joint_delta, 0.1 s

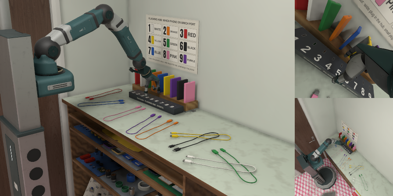R joints -5 61 87 -4 3, 706 70 72, -1 3 -100, 100 4 -1, 56, tips 15 -2 124, 15 95 125, 6 43 74. Torso joints 741. Base. Camera -550 -1573 732, 56 76 -32, 80 -60 -1

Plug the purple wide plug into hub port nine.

R500513492494500499t501501501i500499500m500500500 B500500500
